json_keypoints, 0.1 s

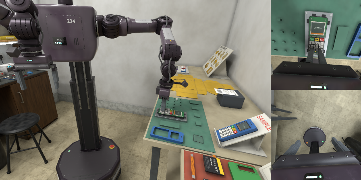R 370 -61 1058, 0 0 -100, 0 -100 0, 110. L 324 478 892, 0 -1 -100, 90 -44 0, 15. Base. Camera 947 222 1276, -90 15 -40, 16 99 2
{"right": {"points": [370.4, -60.7, 1177.6, 370.3, 4.1, 1057.5, 370.3, -125.9, 1057.7]}, "left": {"points": [324.4, 478.9, 1011.8, 340.1, 469.9, 891.8, 308.5, 485.5, 891.7]}, "base": [0.0, 0.0, 0.000]}

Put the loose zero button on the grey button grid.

{"right": {"points": [370.2, -60.9, 1177.6, 370.2, 4.0, 1057.6, 370.2, -126.0, 1057.7]}, "left": {"points": [322.4, 482.3, 1018.3, 338.4, 473.2, 898.3, 306.4, 489.1, 898.2]}}
